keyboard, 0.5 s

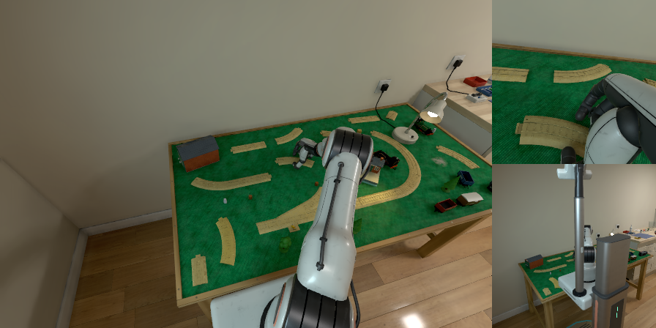R 252 870 842, -40 91 5, 12 0 99, 32, tips 23 30 158, 23 103 158, 9 64 89, -14 60 80, -32 60 73. Base. Head -16 47. Camera 1617, 0 73 68, 100 0 0

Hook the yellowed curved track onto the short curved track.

> r32 s3 q1 z2 thumb 2 3 -1 middle 0 -1 7 ring 0 -2 4 little 1 -1 4
